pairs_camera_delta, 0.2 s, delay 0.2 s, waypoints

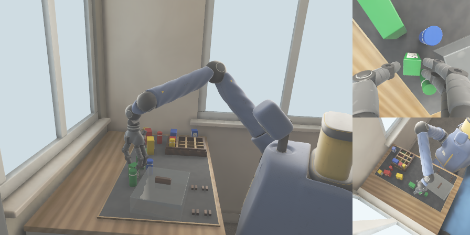R -209 227 1207, -4 95 30, 78 22 -58, 52, tips 0 -37 176, 15 37 179, -15 37 178. Base. Camera 672, 4 -95 -30

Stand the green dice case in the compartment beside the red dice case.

position x=+0 y=+8 z=+2 rotation rx=+0.0 ry=+0.0 rz=+0.1 grip=-11 thumb thumb_x=+0 thumb_y=+6 thumb_z=+1 index index_x=+0 index_y=-7 index_z=+0 middle middle_x=+0 middle_y=-7 middle_z=+0 | base forward=+0 left=+0 turn_left=+0.0
